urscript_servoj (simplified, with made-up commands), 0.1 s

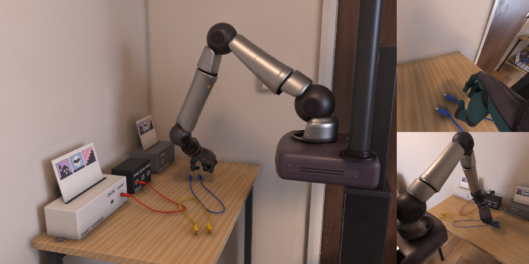R joints 6 57 6 99 123 -59 16, 473 -166 47, 28 -36 -89, -79 -61 0, 11, tips 18 29 106, 18 65 108, 7 44 74, -10 40 66, -21 39 60. Torso joints 720. Base. Camera 8 1177 551, 33 -91 -24, -94 -33 -1
servoj([0.1107, 0.9974, 0.1040, 1.7299, 2.1387, -1.0374, 0.2788])
rq_move(226)
set_thumb([0.018, 0.029, 0.106])
set_index([0.018, 0.065, 0.108])
set_middle([0.007, 0.044, 0.074])
set_ring([-0.010, 0.040, 0.066])
set_little([-0.021, 0.039, 0.060])
set_torso([0.720])
set_base([0.000, 0.000, 0.0000])

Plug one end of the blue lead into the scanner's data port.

servoj([0.1056, 1.0244, 0.0999, 1.7022, 2.1540, -1.0555, 0.2998])
rq_move(225)
set_thumb([0.018, 0.028, 0.106])
set_index([0.018, 0.066, 0.107])
